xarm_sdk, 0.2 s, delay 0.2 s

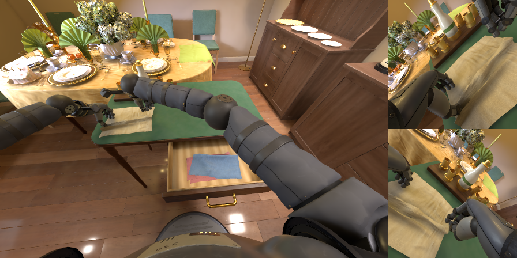R 640 185 863, 0 0 -100, 99 14 0, 0, tips 14 47 119, 27 52 126, 3 51 125, -13 53 122, -28 56 110. L 629 377 816, 4 0 -100, -99 17 -4, 46, tips 15 -16 125, 21 -77 126, 4 -77 126, -13 -77 122, -28 -79 109. Base. Head -6 50. Camera 126 -8 1296, 64 -7 -76, -11 -99 0
right.set_servo_cartesian([640.4, 185.2, 863.1, -179.9, 0.2, 98.3])
right.set_gripper_position(0)
right.move_thumb(13.8, 47.1, 119.3)
right.move_index(26.6, 52.3, 125.9)
right.move_middle(2.8, 50.6, 125.1)
right.move_ring(-12.5, 53.4, 122.0)
right.move_little(-28.2, 55.9, 109.7)
left.set_servo_cartesian([629.0, 377.3, 816.2, -178.0, 0.3, -99.6])
left.set_gripper_position(410)
left.move_thumb(14.9, -15.7, 124.8)
left.move_index(21.0, -76.9, 125.6)
left.move_middle(4.0, -77.2, 125.5)
left.move_ring(-12.7, -77.0, 121.9)
left.move_little(-27.7, -79.0, 109.0)
base.move(0.0, 0.0, 0.0)
head.move(-6.0, 49.9)

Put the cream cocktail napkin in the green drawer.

right.set_servo_cartesian([640.7, 185.4, 857.5, -179.9, 0.2, 98.3])
right.set_gripper_position(341)
right.move_thumb(10.5, 19.2, 123.2)
right.move_index(25.5, 73.2, 126.7)
right.move_middle(3.3, 72.0, 126.7)
right.move_ring(-12.6, 72.2, 122.1)
right.move_little(-27.1, 73.6, 108.7)
left.set_servo_cartesian([629.1, 377.6, 814.6, -177.9, 0.4, -99.6])
left.set_gripper_position(396)
left.move_thumb(15.8, -17.7, 124.0)
left.move_middle(4.0, -77.6, 125.7)
left.move_ring(-12.7, -77.1, 121.9)
left.move_little(-27.7, -79.3, 109.0)
head.move(-6.1, 49.9)
